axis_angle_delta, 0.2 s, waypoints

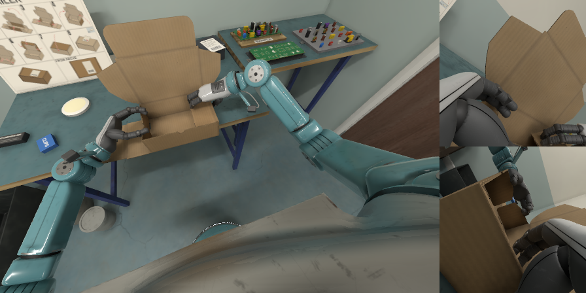R 589 -97 830, 46 25 -85, 3 95 30, 59, tips 14 9 124, 21 87 125, 4 80 125. L 550 106 860, -3 -100 -3, -99 4 -14, 61, tips 20 -10 125, 21 -86 126, 6 -86 125. Base. Camera 186 -22 1219, 48 -17 -86, -33 -94 0

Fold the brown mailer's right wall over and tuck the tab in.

right position: 0.1 -0.1 -1.0; rotation: -0.85 -0.48 -0.18 5.4; gripper: 5.2; thumb: 0.1 0.8 0.0; index: 0.0 -0.5 0.0; middle: 0.0 -0.1 0.0
left position: 0.0 0.0 -0.5; rotation: 0.04 0.99 -0.17 0.4; gripper: 6.4; thumb: -0.5 0.3 0.0; index: 0.0 0.0 0.0; middle: -0.2 0.0 0.0
